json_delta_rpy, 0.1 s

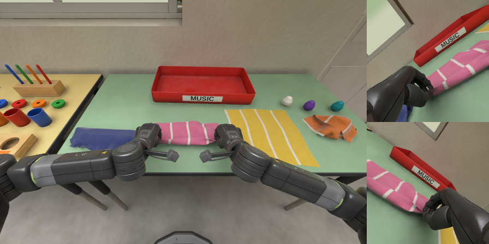R 478 -134 39, 36 5 -93, 93 0 36, 0, tips 17 44 122, 21 57 124, 4 55 124, -12 54 122, -27 55 109. L 481 100 39, 36 -6 -93, -93 2 -36, 0, tips 16 -44 122, 22 -57 125, 4 -54 124, -12 -52 121, -27 -53 109. Base. Head 0 40. Camera 141 0 512, 68 0 -74, 0 -100 0

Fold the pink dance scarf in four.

{"right": {"position": {"x": -7.1, "y": 0.0, "z": -3.4}, "rotation": {"roll": 0.0, "pitch": 0.6, "yaw": 0.0}}, "left": {"position": {"x": -7.8, "y": -0.4, "z": -3.5}, "rotation": {"roll": -0.3, "pitch": 0.5, "yaw": -0.1}}}
